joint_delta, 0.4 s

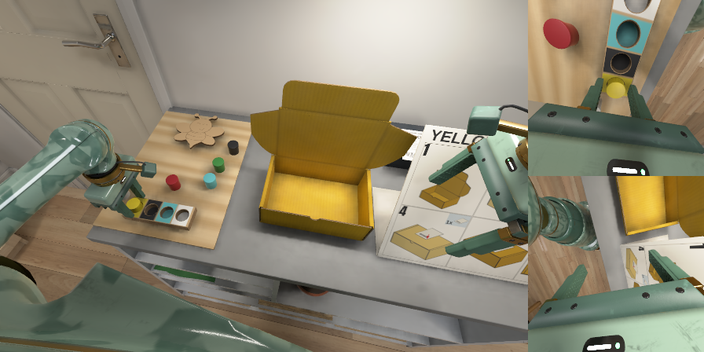R joints 88 54 -76 124 130 -104 3, 388 -171 242, -4 25 -97, 99 16 0, 110. L joints -13 49 11 122 93 -124 -21, 301 420 44, 0 1 -100, -99 -15 0, 44. Torso joints 342. Base. Head 20 54. Camera 133 25 568, 55 20 -81, 34 -94 0

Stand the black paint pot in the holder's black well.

R500500500499500500499500 L533548475512552489554500 E499500
